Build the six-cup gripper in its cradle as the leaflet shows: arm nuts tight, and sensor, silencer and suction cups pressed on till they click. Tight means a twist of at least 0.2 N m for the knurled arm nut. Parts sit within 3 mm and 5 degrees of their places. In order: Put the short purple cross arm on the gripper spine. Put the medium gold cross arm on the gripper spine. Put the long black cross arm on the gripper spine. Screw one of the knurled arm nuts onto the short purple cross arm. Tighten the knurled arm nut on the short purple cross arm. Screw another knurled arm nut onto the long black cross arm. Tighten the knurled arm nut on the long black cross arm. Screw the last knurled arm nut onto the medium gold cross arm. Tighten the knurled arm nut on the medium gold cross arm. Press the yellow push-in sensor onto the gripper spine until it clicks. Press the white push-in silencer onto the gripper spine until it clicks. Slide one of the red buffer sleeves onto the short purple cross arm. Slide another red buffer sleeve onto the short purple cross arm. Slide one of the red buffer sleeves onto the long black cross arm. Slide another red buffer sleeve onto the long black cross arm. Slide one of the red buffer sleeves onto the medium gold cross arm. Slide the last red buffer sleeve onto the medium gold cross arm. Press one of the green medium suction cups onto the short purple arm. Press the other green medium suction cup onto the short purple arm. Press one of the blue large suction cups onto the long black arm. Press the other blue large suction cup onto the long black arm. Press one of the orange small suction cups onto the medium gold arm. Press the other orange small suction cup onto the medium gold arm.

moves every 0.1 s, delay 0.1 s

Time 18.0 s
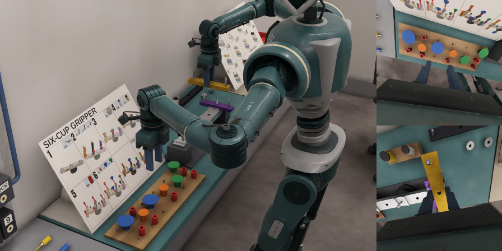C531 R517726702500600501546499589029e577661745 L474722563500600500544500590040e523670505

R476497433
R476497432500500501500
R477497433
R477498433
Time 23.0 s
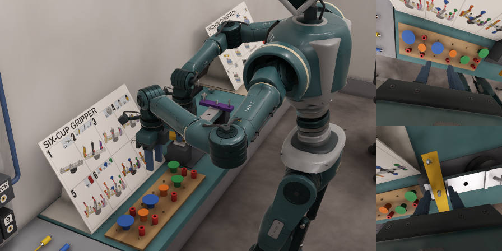C531 R494741632500600500546501589042e536673693 L474722563500600500544500590040e523670505

R502465510501500500497
R505468526501500501500
R508478543501501501500
R510491558501501502500
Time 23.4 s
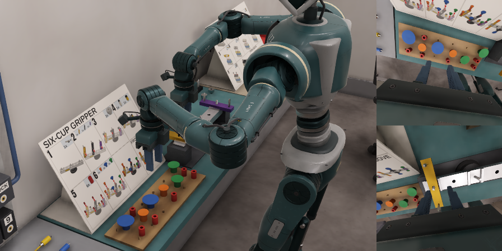C531 R496728639498600501546500589039e537665699 L474722563500600500544500590040e523670505

R511499565502500502496
R508504568502500503500
R504505568502500503497
R499506568502500503500
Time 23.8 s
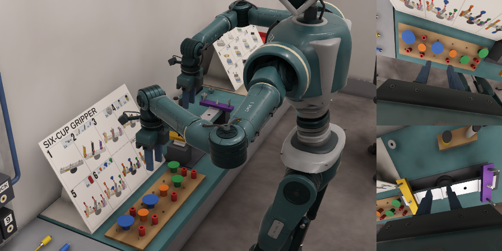C531 R499728666494600503547500588032e548662721 L474722563500600500544500590040e523670505

R494506568503500504500
R489505568503500504500
R486505567503500504495
R484507567502500503500
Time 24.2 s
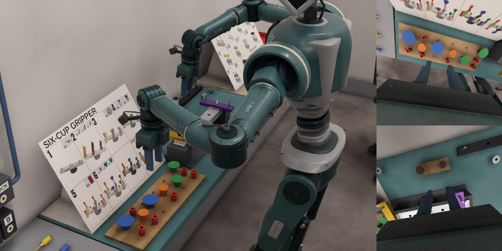C531 R496730695488599506547500588028e561662735 L474722563500600500544500590040e523670505

R483511564502500503500
R485517556502500503500
R488523546502500503497
R492528531502500503500
